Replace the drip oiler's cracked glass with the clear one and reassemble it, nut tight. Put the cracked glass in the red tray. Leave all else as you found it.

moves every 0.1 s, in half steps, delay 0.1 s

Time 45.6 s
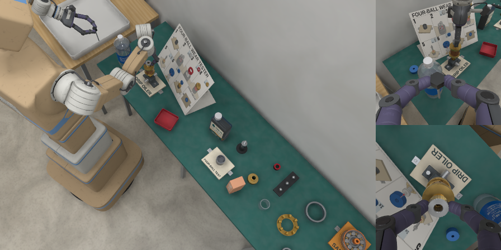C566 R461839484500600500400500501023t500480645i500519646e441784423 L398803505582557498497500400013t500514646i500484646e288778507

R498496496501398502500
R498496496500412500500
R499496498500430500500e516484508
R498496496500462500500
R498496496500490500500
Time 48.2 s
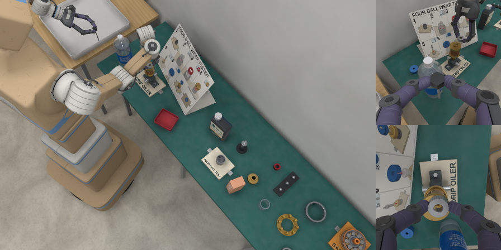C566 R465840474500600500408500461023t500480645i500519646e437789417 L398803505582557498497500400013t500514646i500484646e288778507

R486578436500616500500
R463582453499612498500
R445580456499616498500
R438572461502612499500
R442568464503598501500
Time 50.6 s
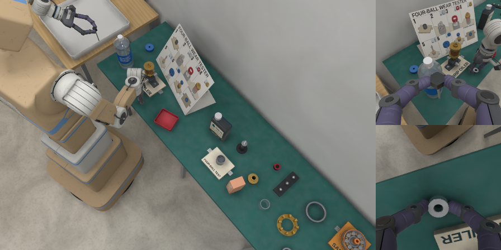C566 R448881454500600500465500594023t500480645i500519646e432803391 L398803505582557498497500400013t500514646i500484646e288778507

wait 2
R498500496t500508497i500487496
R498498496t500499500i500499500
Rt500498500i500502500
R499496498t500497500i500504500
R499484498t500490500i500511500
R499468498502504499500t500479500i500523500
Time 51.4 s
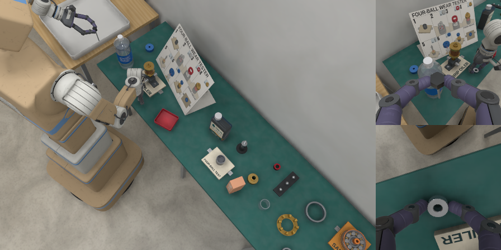C566 R448881454500600500465500594030t500476646i500522646e431803391 L398803505582557498497500400013t500514646i500484646e288778507

R496450502506520498500t500483500i500519500
R493434505511540495500i500511500
R491432510518566492500
R489438515526584489500
R490446517533590491500
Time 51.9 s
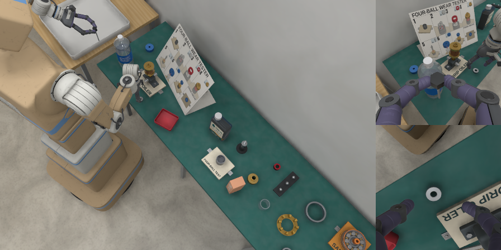C566 R447866457507599510502490599068t500457646i500542646e428805383 L398803505582557498497500400013t500514646i500484646e288778507

R493448520539590495500
R498452522545588499500
R506456524551584503500
R517462525560578508500
R524466527567570515500
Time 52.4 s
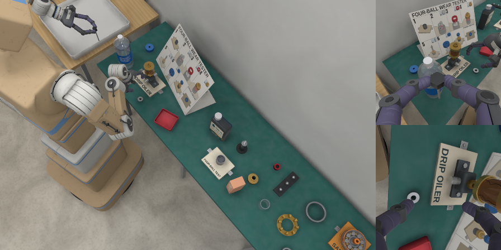C566 R447853464528589536571456555068t500457646i500542646e446801377 L398803505582557498497500400013t500514646i500484646e288778507

R527462528570564527500
R527456523567558537500e448516448
R528450521563554547500e452510448
R527448523557546554500e459506459
R526474526543532545500e472504486
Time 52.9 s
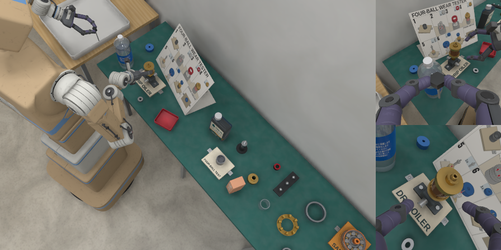C566 R455841472531568567595476480068t500457646i500542646e437804366 L398803505582557498497500400013t500514646i500484646e288778507

R522506532526520532500
R517524530514510518500
R511528526
R508526518
R505520513
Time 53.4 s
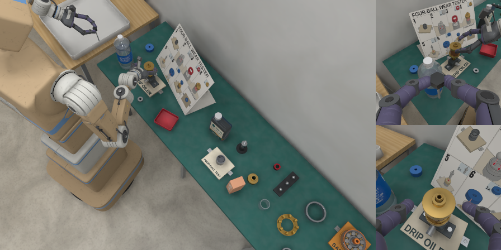C566 R460844481527561574594500465068t500457646i500542646e435804370 L398803505582558498497500400013t500514646i500484646e288778507

R503510507
hold
hold
hold
Rt500505500i500495500
hold
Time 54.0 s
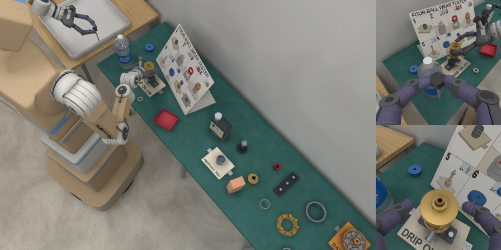C566 R460846483527561574594500466066t500458646i500541646e435804372 L398803505582558498497500400013t500514646i500484646e288778507

Rt500505500i500495500
Rt500505500i500495500
Rt500505500i500495500
Rt500505500i500495500
R499498498t500504500i500499500
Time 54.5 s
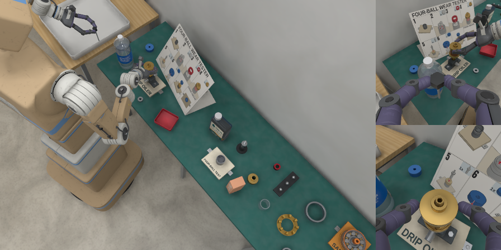C566 R460846483527561574594500466051t500467646i500535647e435804372 L398803505582558498497500400013t500514646i500484646e288778507

Rt500502500i500497500
Rt500506499i500489498
Rt500511498i500480496
Rt500513497i500479495
Rt500514497i500479495
R499494498
R499484498
R499470498
R499452498
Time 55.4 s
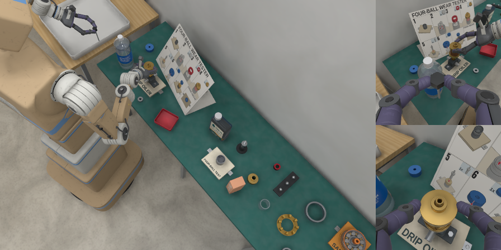C566 R460844483527562574594500466047t500468646i500532646e435804371 L398803505582558498497500400013t500514646i500484646e288778507

R492458486
R481486465
R471518445e492498449
R466546434
R468562433
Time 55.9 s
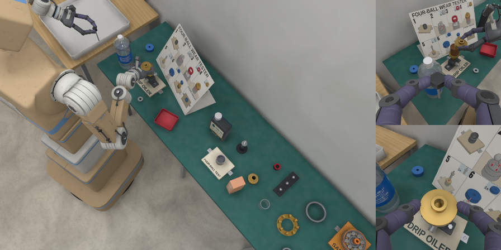C566 R456842474527562574594500466047t500468646i500532646e433804361 L398803505582557498497500400013t500514646i500484646e288778507

R470570434
R477578440
R487586449
R492586454500498500500
R488578455
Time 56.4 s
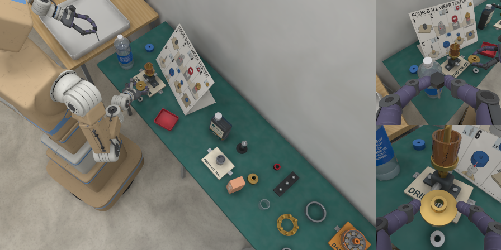C566 R450864458527561574594500466047t500468646i500532646e428802352 L398803505582558498497500400013t500514646i500484646e288778507

R488566466500498500500
R493552483
R498538494498498501500
R499524498
R499512498
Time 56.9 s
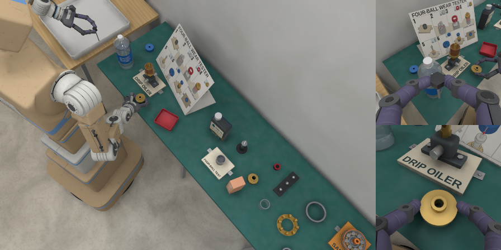C566 R448879453526561575595500467047t500468646i500532646e426803354 L398803505582558498497500400013t500514646i500484646e288778507

R499504498
hold
hold
hold
hold
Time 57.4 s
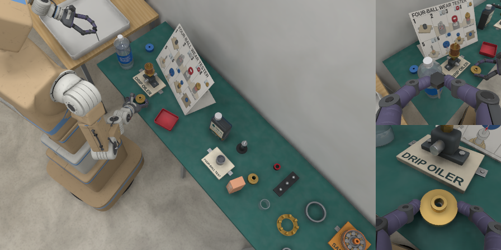C566 R448880453526561575595500468048t500468646i500532646e426803355 L398803505582557498497500400013t500514646i500484646e288778507

hold
hold
hold
R501500497t500507499i500489498
R501498497t500501500i500499500
Rt500498500i500502500
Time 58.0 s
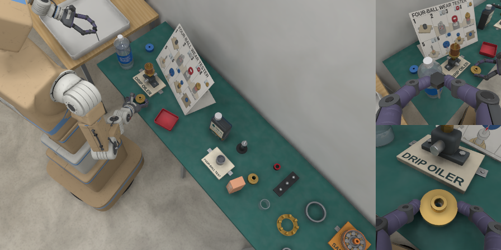C566 R448880453526562575595500468048t500467646i500532646e426803355 L398803505582557498497500400013t500514646i500484646e288778507

R500496496t500496500i500504500
R498486494t500491500i500509500e507496491
R498470494t500492500e508494482
R502446499502500499500t500495500i500505500e509492475
R506426508t500499500e509490475
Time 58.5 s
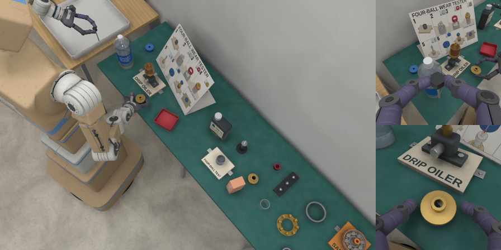C566 R448876452526562574595500468066t500458646i500541647e428802351 L398803505582557498497500400013t500514646i500484646e288778507

R514418529502502499500e514496492
R520414548
R523412555
R524412557502502499500
R523416555
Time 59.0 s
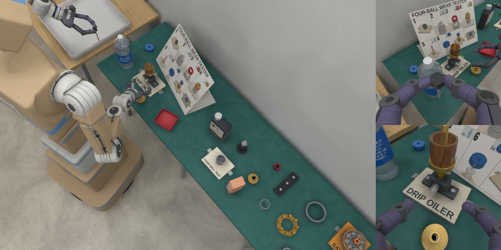C566 R453853463527561575594500467067t500458646i500542646e432803355 L398803505582558498497500400013t500514646i500484646e288778507

R524426553
R522458552502500499500
R518492549e516504550
R514514540
R512526528
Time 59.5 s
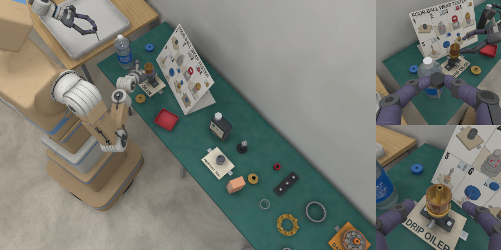C566 R459842478528560575594500466067t500458646i500542646e436804367 L398803505582558498497500400013t500514646i500484646e288778507

R508526518
R505520513
R502510506
hold
hold
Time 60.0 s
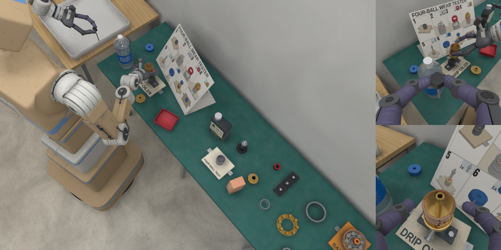C566 R460848482527560575594500466067t500458646i500542646e436805371 L398803505582558498497500400013t500514646i500484646e288778507

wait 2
Rt500505500i500495500
hold
Rt500505500i500495500
Rt500505500i500495500
Rt500505500i500495500
Rt500505500i500495500
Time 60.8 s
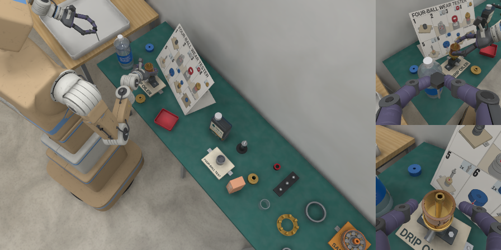C566 R460848482527560575594500466054t500465646i500535647e436804371 L398803505582558498497500400013t500514646i500484646e288778507

Rt500505500i500495500
Rt500505500i500495500
Rt500505500i500495500
Rt500501500i500498500
Rt500505498i500492498
Rt500509497i500486496
R499496498t500512496i500483495
R499486498t500511497
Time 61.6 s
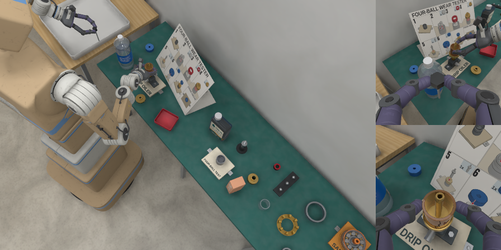C566 R460848482527560575594500466041t500472646i500529646e436805371 L398803505582558498497500400013t500514646i500484646e288778507

R499472498t500511497i500483496
R499454498
R499434498
R501424497e514498503
R503426492500502500500e513496501 Lt500489496i500520491
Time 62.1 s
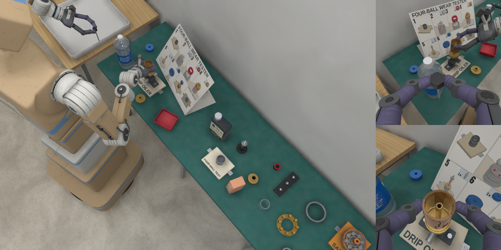C566 R460839482527560575594500466040t500472646i500529646e436804370 L398803505582557498497500400013t500514646i500484646e288778507

R512460462500510500500e503496477
R523500430502520499500e491496447
R530530412502524499500
R533544408500524500500
R535548407500526500500
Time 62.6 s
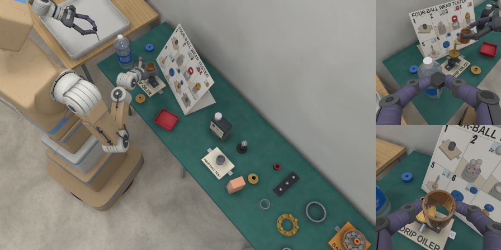C566 R466834467538560571588500453040t500472646i500529646e435803357 L398803505582557498497500400013t500514646i500485646e288778507

R533548408499526498500
R531548409499526498500
R531548409500524500500
R531544413500524500500e488486462
R529544414499524498500
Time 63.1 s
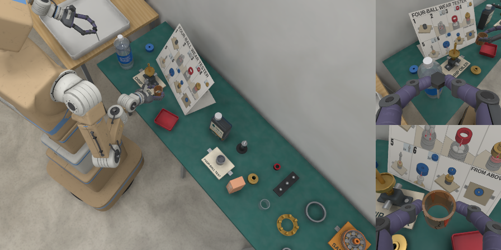C566 R476848442553560560575500434040t500472646i500529646e429798343 L398803505582558498497500400013t500514646i500485646e288778507

R529542419499522498500
R527538424500520500500
R520528444500516500500 Lt500487495i500518492
R511516465498510501500
R505508481498506501500
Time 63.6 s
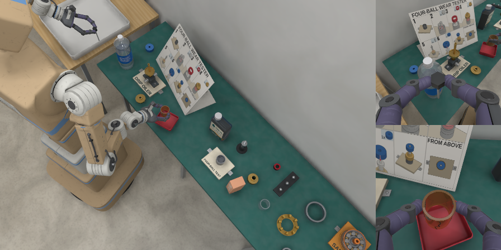C566 R483858423563560550562500422040t500472646i500529646e426796337 L398803505582558498497500400013t500514646i500485646e288778507

hold
hold
R498496501
hold
hold
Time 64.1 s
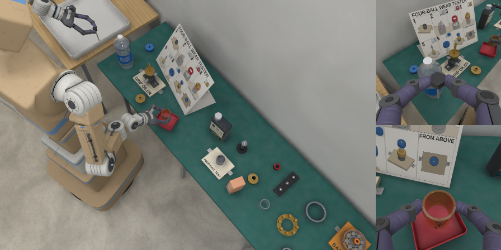C566 R483859422563560549561500421040t500472646i500529646e426796337 L398803505582558498497500400013t500514646i500485646e288778507

R497510499
R497528499
R497546499
R497554497
R497544499
